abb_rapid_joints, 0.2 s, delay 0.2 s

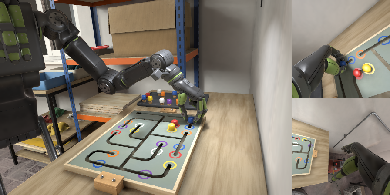R joints 98 15 -77 96 -117 97 -104, 511 10 312, 0 0 -100, 100 0 0, 96, tips 15 -12 123, 21 106 124, 4 106 125, -13 107 122, -28 104 102. L joints 22 28 10 87 14 -78 15, 532 466 36, -1 0 -100, -89 -45 1, 14, tips 15 -31 124, 23 -60 125, 6 -61 125, -10 -43 55, -22 -42 51. Torso joints 388. Base. Camera 945 -40 329, -75 58 -31, 63 77 -8
T_ROB_R: MoveAbsJ [98.2,15.5,-77.2,95.9,-117.3,96.7,-104.4], vmax, fine, tool0;
T_ROB_R: g_MoveTo 96.0;
T_ROB_R: Set_thumb [14.9,-12.0,123.1];
T_ROB_R: Set_index [21.1,105.6,124.2];
T_ROB_R: Set_middle [3.9,106.3,125.3];
T_ROB_R: Set_ring [-12.6,106.7,121.6];
T_ROB_R: Set_little [-28.2,104.4,102.2];
T_ROB_L: MoveAbsJ [21.8,28.1,9.7,87.0,14.0,-77.9,15.0], vmax, fine, tool0;
T_ROB_L: g_MoveTo 14.0;
T_ROB_L: Set_thumb [15.2,-31.2,123.7];
T_ROB_L: Set_index [23.3,-59.6,125.2];
T_ROB_L: Set_middle [5.7,-60.9,125.1];
T_ROB_L: Set_ring [-10.0,-43.3,55.4];
T_ROB_L: Set_little [-22.0,-42.2,51.0];
Set_torso [387.5];
Set_base [0.0,0.0,0.0];

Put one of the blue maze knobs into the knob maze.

T_ROB_R: MoveAbsJ [98.2,15.4,-77.2,95.8,-117.3,96.7,-104.3], vmax, fine, tool0;
T_ROB_L: MoveAbsJ [23.8,25.3,6.5,87.3,10.5,-78.9,17.8], vmax, fine, tool0;
T_ROB_L: g_MoveTo 0.3;
T_ROB_L: Set_thumb [16.1,-43.0,120.1];
T_ROB_L: Set_index [22.3,-53.8,123.4];
T_ROB_L: Set_middle [5.6,-54.4,122.5];
T_ROB_L: Set_ring [-10.2,-43.6,55.2];
T_ROB_L: Set_little [-21.3,-41.3,51.6];
Set_base [0.0,-0.1,0.0];
